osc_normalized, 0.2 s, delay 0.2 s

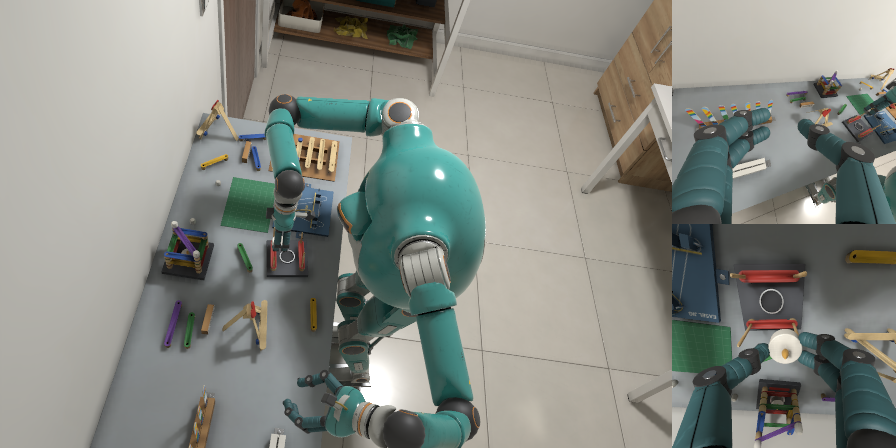R 350 29 145, 6 5 -100, -11 99 4, 29, tips 0 -23 145, 12 24 146, -12 22 146. L 295 534 371, 73 -41 -54, -40 -90 15, 30, tips 0 24 146, 12 -23 147, -12 -23 147. Base. Camera 370 858 1421, -12 -57 -81, -99 1 14

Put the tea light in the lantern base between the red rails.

[-0.019, -0.012, -0.061, -0.014, 0.014, -0.013, 0.77, 0.000, 0.000, 0.000, 0.000, 0.000, 0.000, 0.000, 0.000, 0.000, 0.000, 0.000, 0.000, 0.000, 0.000, 0.000, 0.53, 0.000, 0.000, 0.000, 0.000, 0.000, 0.000, 0.000, 0.000, 0.000, 0.000, 0.000, 0.000]
